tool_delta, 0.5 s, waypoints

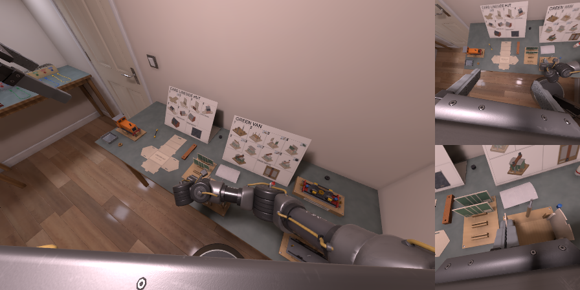R -53 690 343, 36 71 61, 86 0 -51, 2. L -353 140 293, 8 86 51, 76 28 -58, 110. Base. Camera 805, 0 76 65, 100 0 0

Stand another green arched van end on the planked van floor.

R484500516500500500498 L500500500 B500500500
